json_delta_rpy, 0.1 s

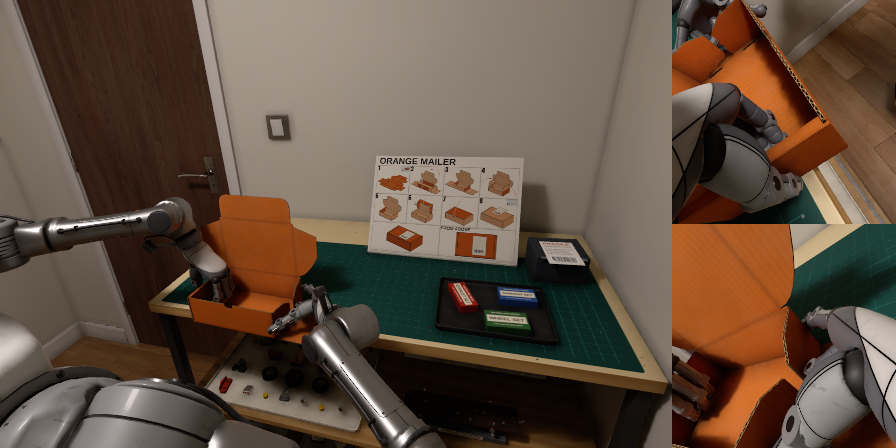R 607 -73 881, -6 95 -31, 99 3 -12, 99, tips 8 -20 128, 23 146 114, 6 43 69, -11 35 110. L 616 138 873, 1 22 -98, 5 97 22, 9, tips 17 -41 134, 24 -65 132, 7 -68 132, -11 -70 131. Base. Camera -42 -444 1419, 86 30 -41, 30 -95 -7

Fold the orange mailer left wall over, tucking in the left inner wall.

{"right": {"grip": 0.81}, "left": {"position": {"x": -0.3, "y": 0.1, "z": 0.9}, "rotation": {"roll": -0.9, "pitch": -0.2, "yaw": 0.1}, "grip": 0.08, "thumb": {"thumb_x": -0.6, "thumb_y": 1.5, "thumb_z": 0.3}, "index": {"index_x": 0.1, "index_y": -1.4, "index_z": 0.1}, "middle": {"middle_x": 0.0, "middle_y": -1.4, "middle_z": 0.0}, "ring": {"ring_x": 0.0, "ring_y": -1.3, "ring_z": 0.1}}}
